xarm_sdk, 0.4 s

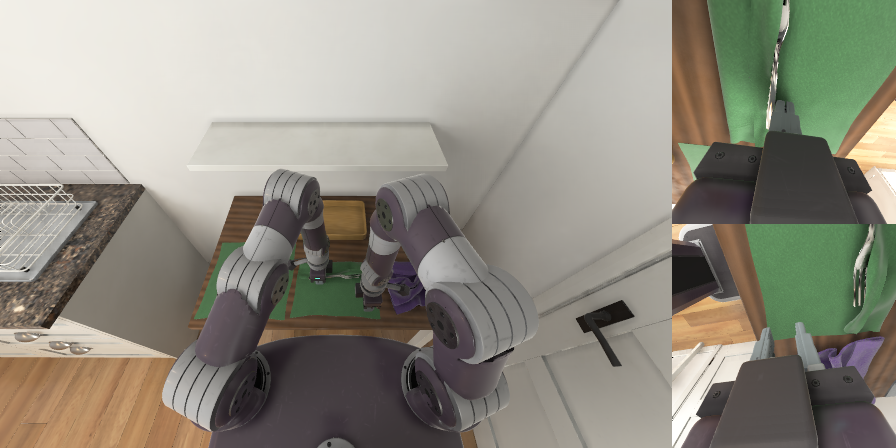R 303 -102 63, 1 0 -100, 100 2 0, 33. L 398 58 19, -4 1 -100, -100 0 4, 1. Base. Head 0 52. Camera 18 0 838, 61 0 -79, 0 -100 0
right.set_servo_cartesian([303.2, -102.5, 62.6, 179.7, 0.3, 90.9])
right.set_gripper_position(295)
left.set_servo_cartesian([398.4, 58.3, 18.8, 177.5, 0.5, -90.0])
left.set_gripper_position(9)
base.move(0.0, 0.0, 0.0)
head.move(0.0, 52.1)

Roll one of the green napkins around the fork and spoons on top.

right.set_servo_cartesian([301.6, -102.6, 58.3, 179.7, 0.3, 90.9])
left.set_servo_cartesian([391.9, 60.9, 27.2, 177.5, 0.5, -90.0])
left.set_gripper_position(50)
